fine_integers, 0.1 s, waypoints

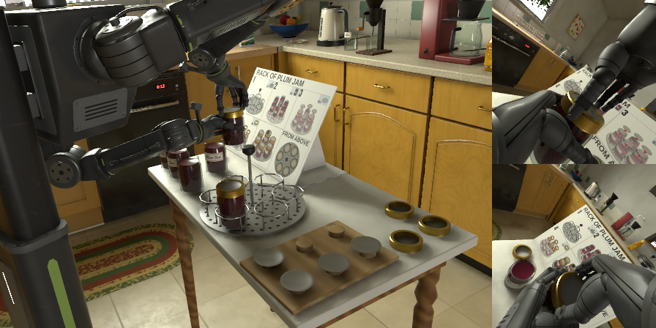R 466 -49 216, -1 -2 -100, 99 14 -2, 59, tips 14 5 104, 17 76 106, 3 77 105, -10 73 102, -23 73 92. L 481 -63 175, 78 -60 -17, -61 -80 0, 81, tips 13 11 103, 18 -89 104, 3 -90 105, -10 -90 102, -23 -87 86. Base. Camera -354 -848 532, 68 62 -39, 65 -75 -7
46641,-4887,21580,20644,23652,-352,5883,1409,534,10443,1698,7612,10551,288,7742,10549,-1040,7310,10180,-2320,7309,9193,48091,-6330,17495,20247,-6809,16959,8060,1323,1107,10308,1762,-8897,10392,334,-8966,10532,-1020,-9039,10220,-2293,-8662,8640,0,0,0

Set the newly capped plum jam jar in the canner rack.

46688,-9447,21301,20637,23646,-361,4326,1347,4370,9541,1598,5403,10408,309,6523,10409,-910,6688,10121,-2376,7384,9202,45083,-3865,17536,20285,-6593,16981,8060,1317,1176,10321,1769,-9001,10380,340,-8987,10528,-1108,-9040,10212,-2275,-8730,8621,-13,-24,1
